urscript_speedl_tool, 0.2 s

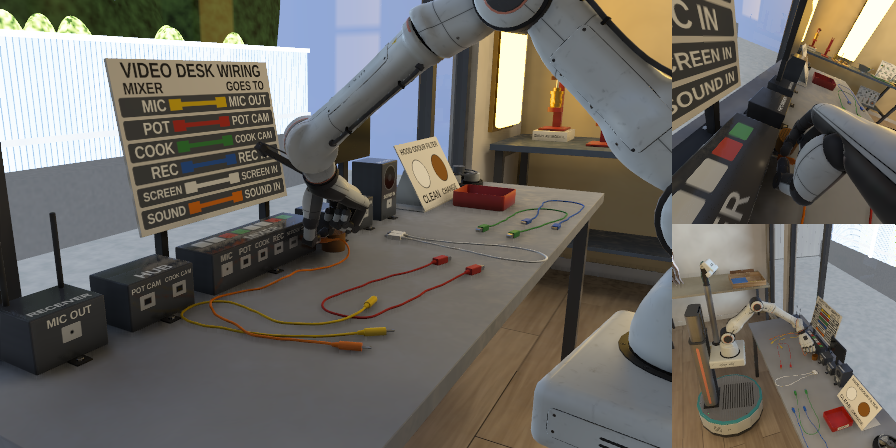R -34 343 1187, -18 95 23, 56 -9 82, 0, tips 24 53 155, 27 77 158, 9 64 89, -14 61 79, -32 59 72. Base. Camera 372, 0 25 97, 100 0 0

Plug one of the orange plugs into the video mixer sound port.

speedl(in_tool([0.003, -0.001, 0.001, 0.00, 0.00, 0.00]), a=5)
rq_move(255)
set_thumb([0.000, 0.000, 0.000])
set_index([0.000, 0.000, 0.000])
set_middle([0.000, 0.000, 0.000])
set_ring([0.000, 0.000, 0.000])
set_little([0.000, 0.000, 0.000])
set_base([0.000, 0.000, 0.00])
